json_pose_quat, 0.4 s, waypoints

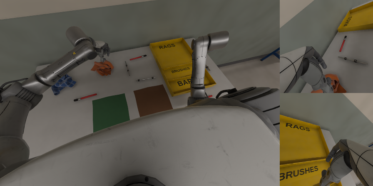R 489 -564 962, 0 1 -100, 72 -70 -1, 15, tips 16 28 122, 18 71 124, 7 47 80, -11 44 71. L 673 43 978, 0 1 -100, -79 61 0, 16, tips 16 -27 122, 17 -73 124, 6 -46 80, -11 -44 71. Base. Camera 114 -20 1462, 41 -14 -90, -31 -95 0
{"right": {"position": [0.489, -0.564, 0.962], "rotation": [0.004, -0.921, -0.389, -0.002], "gripper": 0.015, "thumb": [0.016, 0.028, 0.122], "index": [0.018, 0.071, 0.124], "middle": [0.007, 0.047, 0.080], "ring": [-0.011, 0.044, 0.071]}, "left": {"position": [0.673, 0.043, 0.978], "rotation": [0.001, -0.442, 0.897, 0.003], "gripper": 0.016, "thumb": [0.016, -0.027, 0.122], "index": [0.017, -0.073, 0.124], "middle": [0.006, -0.046, 0.080], "ring": [-0.011, -0.044, 0.071]}, "base": [0.000, 0.000, 0.000]}

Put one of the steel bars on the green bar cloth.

{"right": {"position": [0.492, -0.649, 0.952], "rotation": [0.001, -0.965, -0.264, -0.001], "gripper": 0.014, "thumb": [0.016, 0.030, 0.122], "index": [0.018, 0.072, 0.124], "middle": [0.007, 0.047, 0.081], "ring": [-0.011, 0.044, 0.072]}, "left": {"position": [0.673, 0.011, 0.958], "rotation": [0.000, -0.338, 0.941, -0.002], "gripper": 0.011, "thumb": [0.016, -0.033, 0.121], "index": [0.018, -0.066, 0.121], "middle": [0.007, -0.047, 0.079], "ring": [-0.011, -0.043, 0.070]}}
